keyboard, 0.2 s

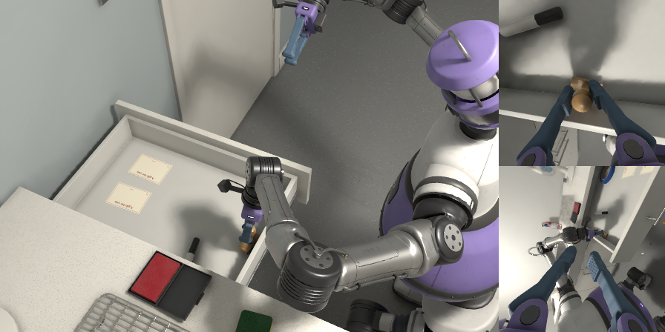R 78 862 1015, -41 42 -81, 19 91 37, 20. L -34 1152 703, -19 97 -14, 19 17 97, 23. Camera 1212, -2 79 62, 100 2 0

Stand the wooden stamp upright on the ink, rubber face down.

L> a5 r31 s4 x23
